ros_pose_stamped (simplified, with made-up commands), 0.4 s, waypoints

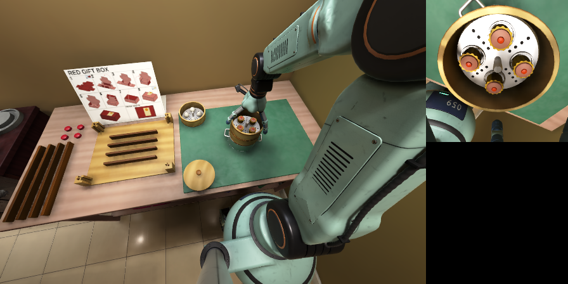R 403 -22 194, 0 0 -100, 4 -100 0, 142, tips 0 -94 139, 81 47 140, -80 46 140. Base. Camera 33 199 705, 48 -8 -87, -16 -99 0
pose: {position: {x: 0.4032, y: -0.0222, z: 0.1940}, orientation: {x: -1.000, y: -0.022, z: -0.001, w: 0.001}}
gripper: {position: 0.1421}
thumb: {thumb_x: 0.0000, thumb_y: -0.0938, thumb_z: 0.1394}
index: {index_x: 0.0808, index_y: 0.0465, index_z: 0.1397}
middle: {middle_x: -0.0800, middle_y: 0.0465, middle_z: 0.1403}
base: {forward: 0.0000, left: 0.0000, turn_left: 0.000}

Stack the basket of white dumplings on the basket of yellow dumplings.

pose: {position: {x: 0.4474, y: 0.0324, z: 0.2339}, orientation: {x: -1.000, y: -0.022, z: -0.001, w: 0.000}}
thumb: {thumb_x: 0.0000, thumb_y: -0.0941, thumb_z: 0.1388}
index: {index_x: 0.0808, index_y: 0.0465, index_z: 0.1396}
middle: {middle_x: -0.0805, middle_y: 0.0462, middle_z: 0.1401}
base: {forward: -0.0001, left: 0.0000, turn_left: 0.000}
